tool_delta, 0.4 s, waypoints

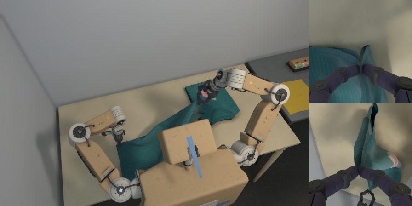R 208 1016 796, -38 90 20, 27 31 -91, 0, tips 0 -10 144, 0 6 143. L -235 1271 672, -8 100 -2, -17 1 98, 0, tips 0 10 144, 0 -7 142. Base. Camera 1409, -2 80 60, 100 3 0

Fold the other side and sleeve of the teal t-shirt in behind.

R491489471500500500500t500523487i500469479 L503500469500500500500t500477487i500531480 B500500500
